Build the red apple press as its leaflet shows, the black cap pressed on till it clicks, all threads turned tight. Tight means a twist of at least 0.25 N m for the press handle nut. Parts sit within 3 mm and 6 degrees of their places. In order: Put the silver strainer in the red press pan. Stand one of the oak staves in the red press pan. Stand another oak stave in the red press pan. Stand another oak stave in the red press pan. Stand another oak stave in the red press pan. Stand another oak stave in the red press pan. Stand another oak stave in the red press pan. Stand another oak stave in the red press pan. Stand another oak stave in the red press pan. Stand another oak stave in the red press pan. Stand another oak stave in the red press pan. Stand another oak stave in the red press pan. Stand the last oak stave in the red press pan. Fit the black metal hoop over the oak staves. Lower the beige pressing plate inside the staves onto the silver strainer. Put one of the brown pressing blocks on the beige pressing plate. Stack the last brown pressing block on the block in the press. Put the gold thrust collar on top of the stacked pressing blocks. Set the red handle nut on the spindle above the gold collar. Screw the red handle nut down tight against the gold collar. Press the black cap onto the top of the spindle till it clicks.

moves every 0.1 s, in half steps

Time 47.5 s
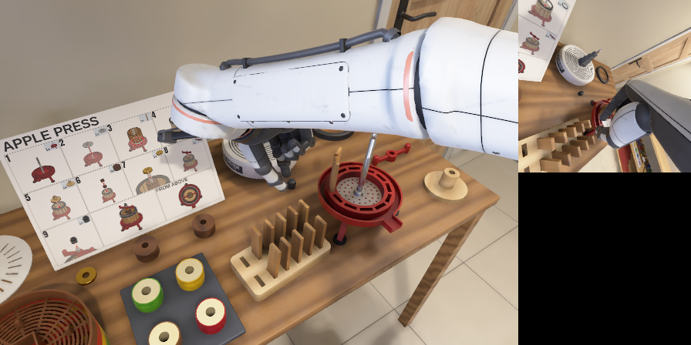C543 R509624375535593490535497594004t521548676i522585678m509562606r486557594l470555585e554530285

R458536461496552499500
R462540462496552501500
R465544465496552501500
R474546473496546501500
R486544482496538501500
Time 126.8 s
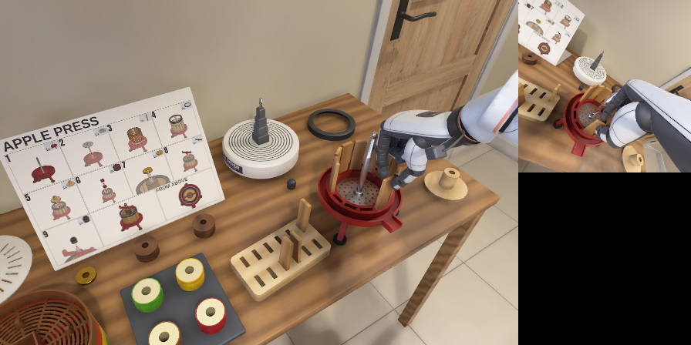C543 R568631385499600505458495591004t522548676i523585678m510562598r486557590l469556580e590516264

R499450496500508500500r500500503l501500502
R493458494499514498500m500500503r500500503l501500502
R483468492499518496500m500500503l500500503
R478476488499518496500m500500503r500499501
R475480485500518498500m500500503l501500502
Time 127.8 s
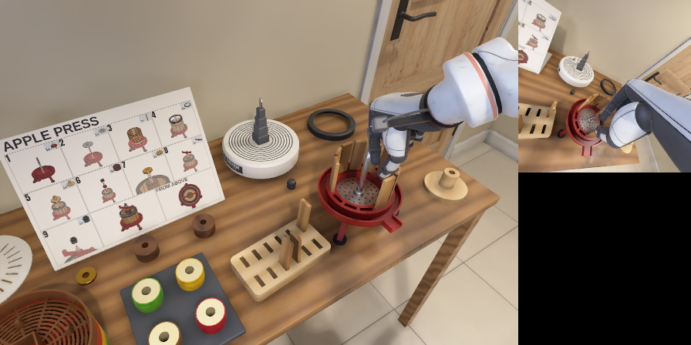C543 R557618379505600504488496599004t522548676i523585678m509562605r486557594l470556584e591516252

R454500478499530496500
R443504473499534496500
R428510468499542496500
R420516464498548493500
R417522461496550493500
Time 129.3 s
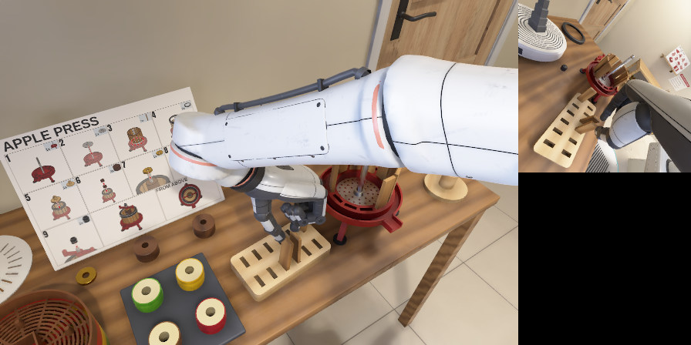C543 R512641357512598485581499558004t522547676i523585678m509562605r486557594l470556584e553530285

R502508499500500502500
hold
hold
hold
R500510494
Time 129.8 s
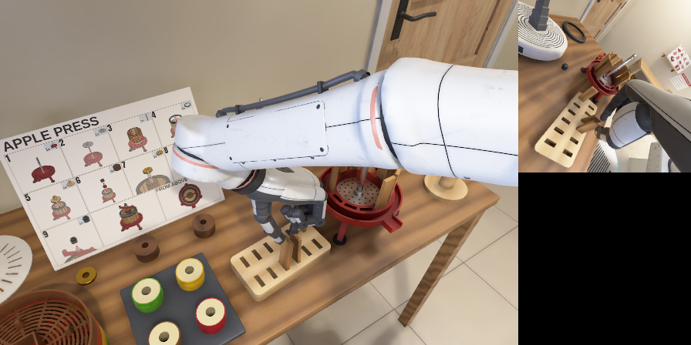C543 R512642357511598485581500558004t522547676i523585678m509562605r486557594l470556584e552531285

R498522491
R500526494
R500524498
R502522499
R502518499
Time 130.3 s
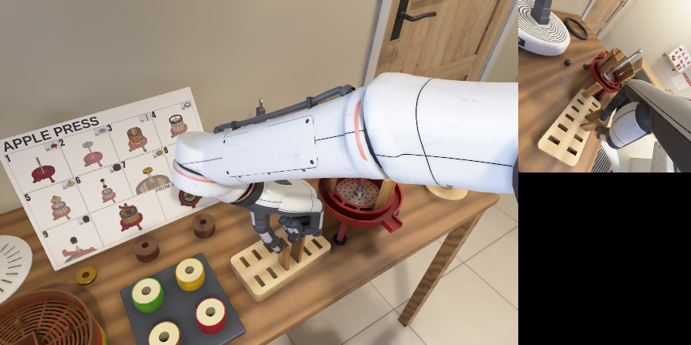C543 R511649356511598485581500558004t522547676i523585678m509562605r486557594l470556584e550532287

R502510499
R502502499
hold
hold
Rt500503500i500496500
hold
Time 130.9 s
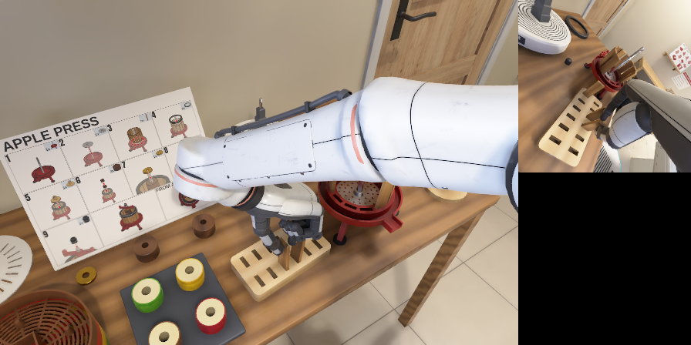C543 R511650356511598485581500558004t522548676i523584678m509562605r486557594l470556584e550533287

Rt499503500i500496500
Rt499503500i500495500
hold
Rt500503500i500495500
Rt501502500i501497499
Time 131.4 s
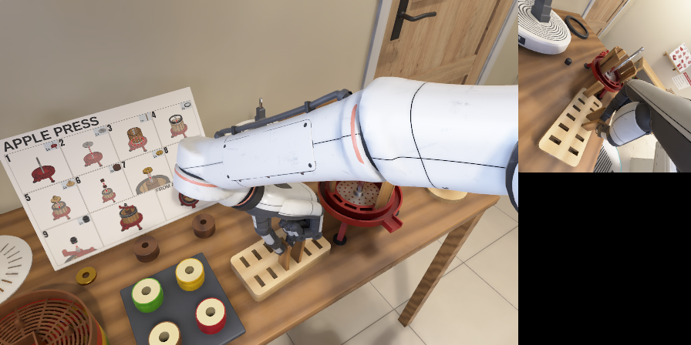C543 R511650356511598485581500558000t521551676i523578679m509562605r486557594l470556584e550533287

Rt501508497i501491496m500500497r500501497l500500498
Rt502515495i503485494m500499495r500500496l500500496
Rt502516494i503484494r500500496l501500496
R502488499m500500495r500500496l501501496
R502472499m500500495r500500496l501501496
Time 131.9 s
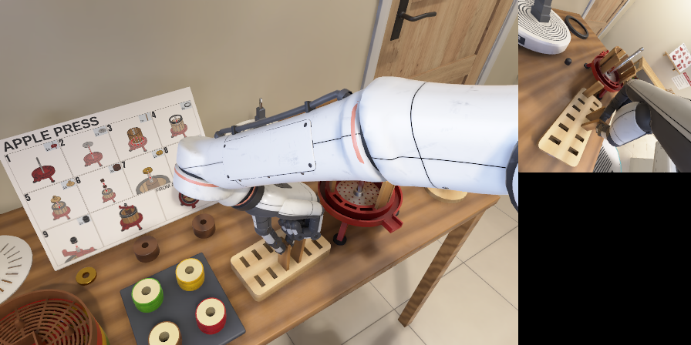C543 R511649356511598485581500558000t522553676i524577678m509561600r486557589l470556580e550533287

R500450498r500501496
R500432498m500500496r500501496l500501497
R502414499m500500496r499501496l500501497
R502402499
R506408501498496500500m500501496r499501497l500501497
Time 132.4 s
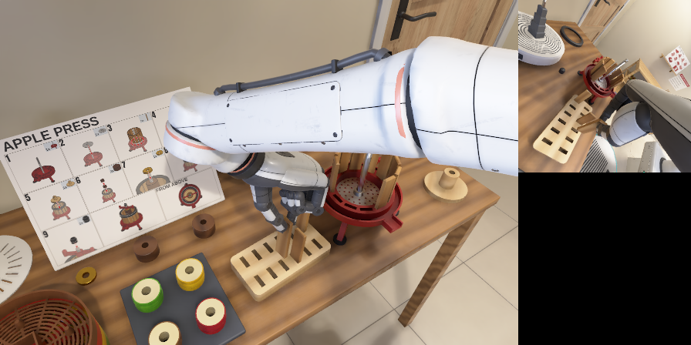C543 R511630356511598485581500558000t521553675i524577678m509561593r486558583l470558575e556528282

R513430505498490500500
R533452516500480498500
R557472527500468498500m500502498r500502499l500501499
R577482538502458499500
R592488545502450499500
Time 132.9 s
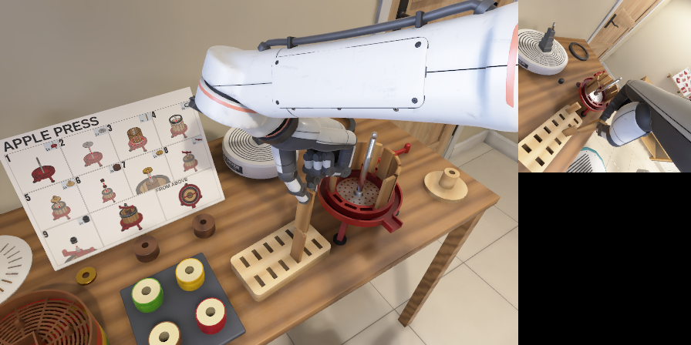C543 R523618363515598488565499576000t521553675i524577678m509564589r486560580l469560572e568521275

R598496547502448499500r499502499
R598502547504448499500
R599506549506446500500
R596510546506448500500
R587516540506454500500
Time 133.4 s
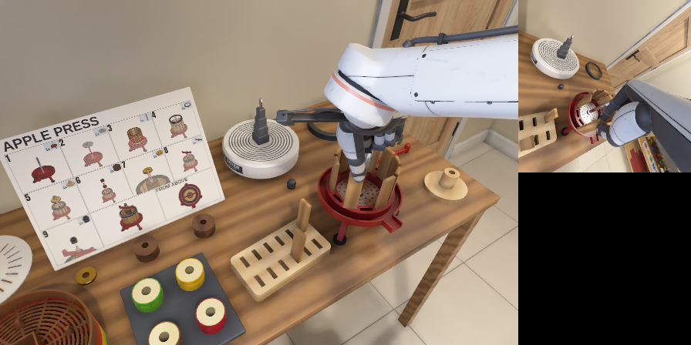C543 R549619377520598498520498598000t521553675i524577678m509564589r485561579l469560572e585516263

R568522531506462501500
R546524522506472501500
R520520509504488501500
R506516501502496500500
R500514498
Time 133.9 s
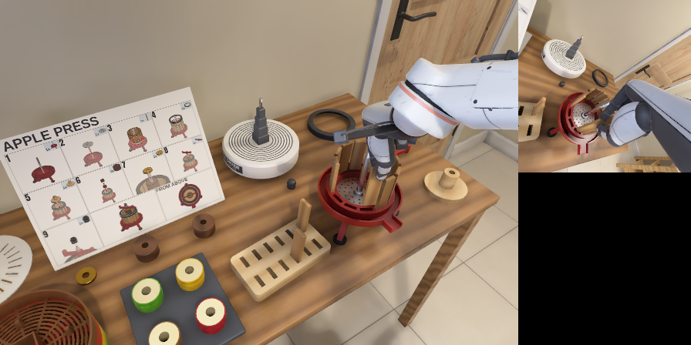C543 R559625382519598504499496600000t521553675i524577678m509564589r485561579l469560572e588516261

R500508498
hold
R502500500502500500500
hold
R502498499
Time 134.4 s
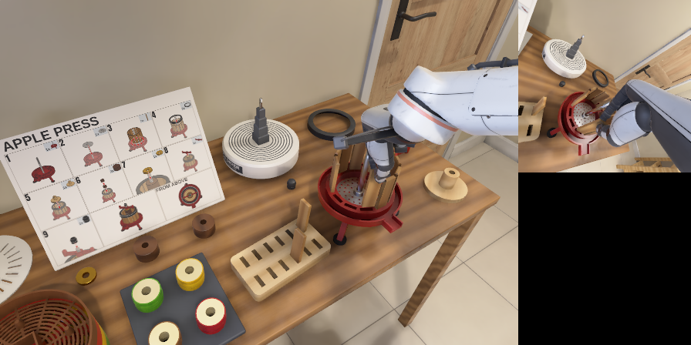C543 R559626382519598505499495600000t521553675i524577678m509564589r485561579l469560572e588516261

R501500496502504500500
R500504498504512499500
R502508499504514499500
R502508500504510499500
R500508498
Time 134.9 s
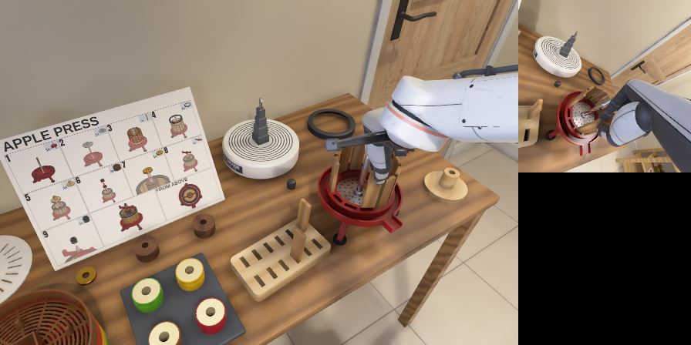C543 R559627382520598506507492599000t521553675i524577678m509564589r485561579l469560572e587516262

R500510498
R502510499t503515496
R502510500
R500508500
R500510498
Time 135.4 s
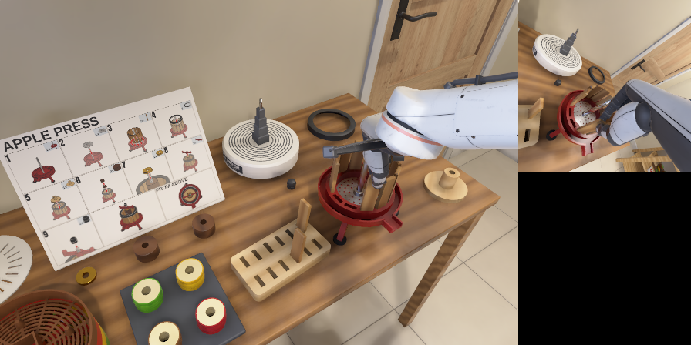C543 R559630382520598506507492599000t521554676i524577678m509564589r485561579l469560572e586516264

R502510499
R502510499
R502510499
R502510499
R502508500
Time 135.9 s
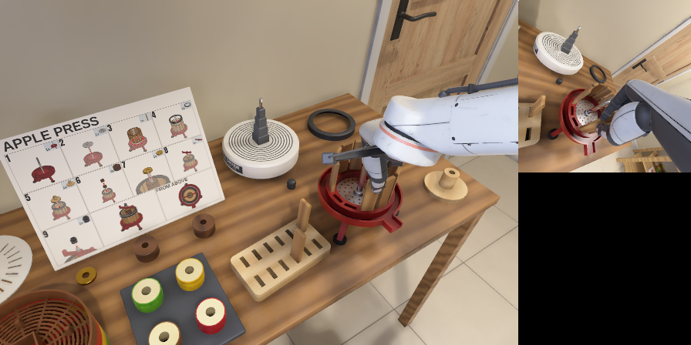C543 R559634382520598506507492599000t521554676i524577678m509564589r485561579l469560572e586517265

R500504500
R500500498
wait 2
Rt503511497i502488496
Rt501504499i501496499
Rt500499500i500501500
Rt500498500
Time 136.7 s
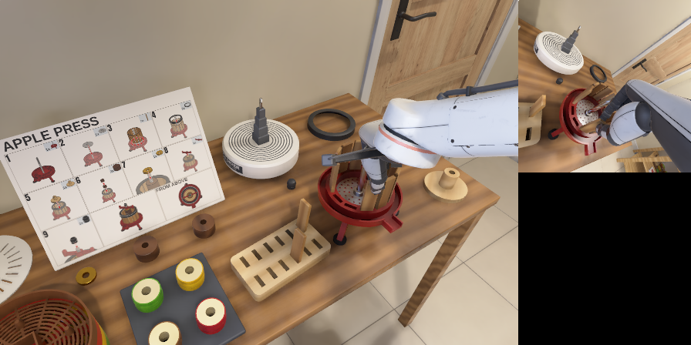C543 R559634382520598506507492599000t521553676i524579679m509564589r485561579l469560572e585517265

Rt500498500i499501500
Rt500498500i499502500
Rt500497500i499504500
hold
Ri499504500m500500503r500500504l500500503
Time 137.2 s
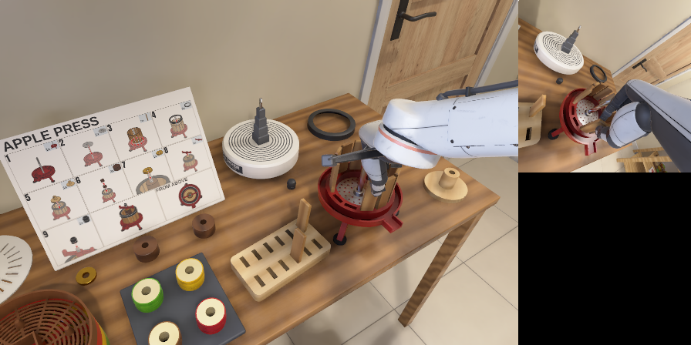C543 R559634382520598506507492599003t521549676i523582678m509564589r485561580l469560572e585517266

Rm500498510r500499506l501497507
R502496500m500495509r501495507l501495506
R502476499i500501500m499499509r501497507l501497506
R500456498500502500500m499502505r500501505l500501504
R493452494500506502500m500502505r500501505l501501504
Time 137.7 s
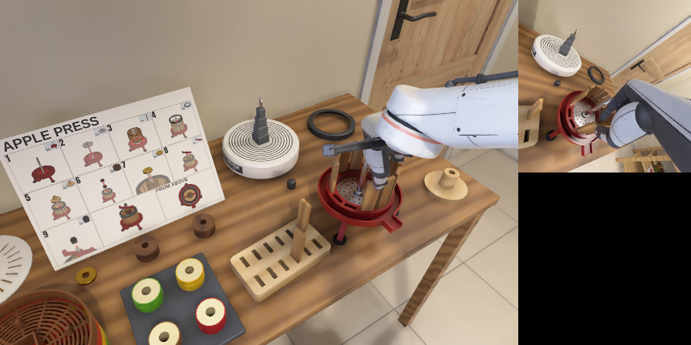C543 R559628382520598506508492599004t521548676i523585678m509563602r486559590l469557582e587516263

R482464489499512504500
R462478480499524506500m500500502r500499502l501499502
R442496469498534508500m500499502r500499502
R425512461498542510500
R418520457500546510500
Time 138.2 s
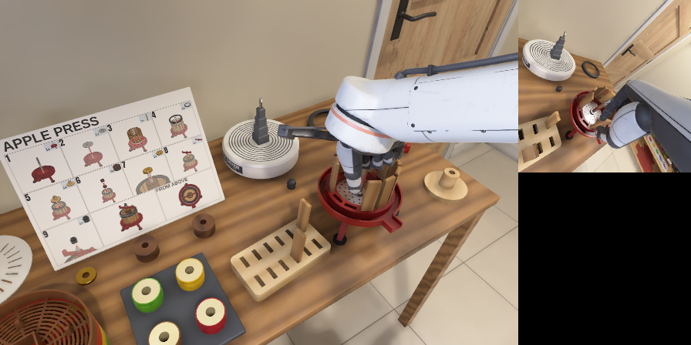C543 R544626374513599501538494592004t521548676i522585678m509562605r486557594l470556584e583517265

R415528454500550510500
R416532455499550512500
R420538456501548513500
R428542457501546511500
R444540468500538508500
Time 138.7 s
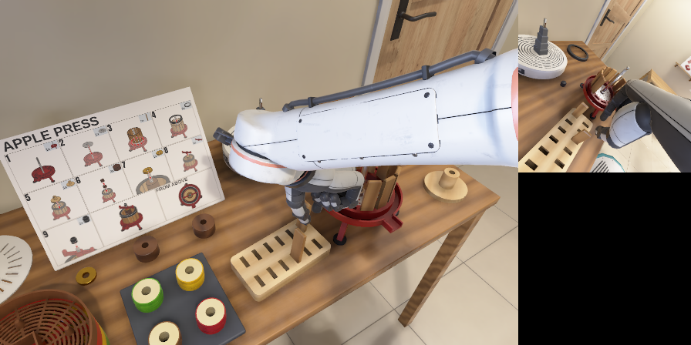C543 R522636362503600500575497566004t521548676i522585678m509562605r486557594l470556584e568521275

R460538478500528508500
R482528489500516506500
R495518495
R500512498500502502500
R502510499
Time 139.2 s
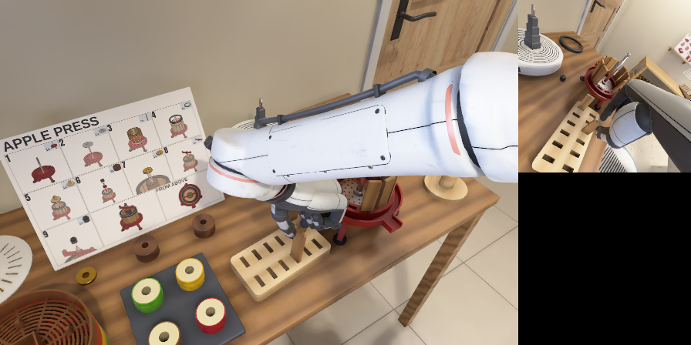C543 R517642360500600501582500558004t521548676i522585678m509562605r486557594l470556584e561524279

hold
hold
hold
R511508505
R518518511498498500500
R515522508
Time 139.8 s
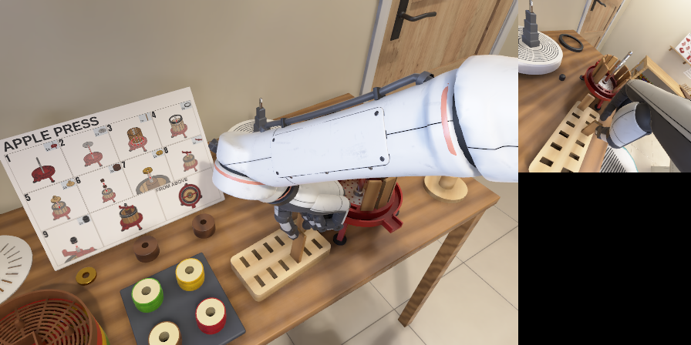C543 R519645361500600500581500558004t521548676i522585678m509562605r486557594l470556584e561525280

R508522502
R504522499
R504522499
hold
R502502499
